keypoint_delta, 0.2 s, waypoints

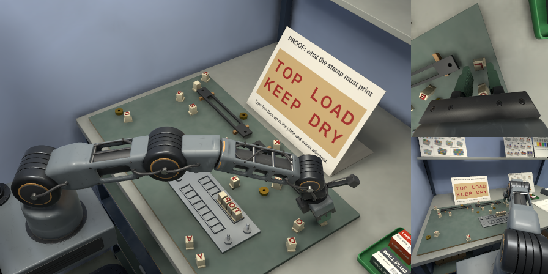R 301 1006 776, 32 94 13, 34 1 -94, 30. Base. Camera 1070, 0 69 73, 100 0 0

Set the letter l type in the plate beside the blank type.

R501516500500500500500500500 B500500500
